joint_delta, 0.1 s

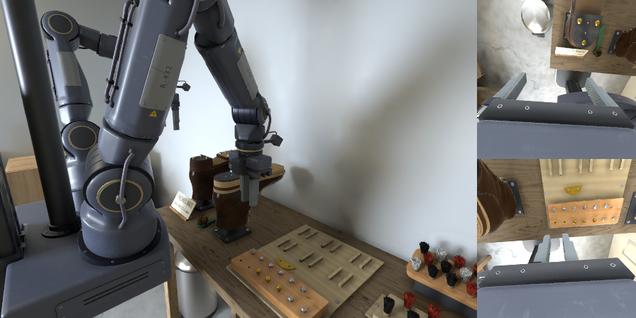R joints 15 14 19 123 -32 50 26, 352 -226 203, 0 1 -100, 0 -100 -1, 21. L joints -6 1 -1 106 -21 75 11, 363 258 341, 0 0 -100, 0 -100 0, 110. Torso joints 580. Base. Camera -43 -671 473, 61 75 -27, 78 -63 0

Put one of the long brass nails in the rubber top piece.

R552515457533460428460500 L500501500500500500500500 B500500500
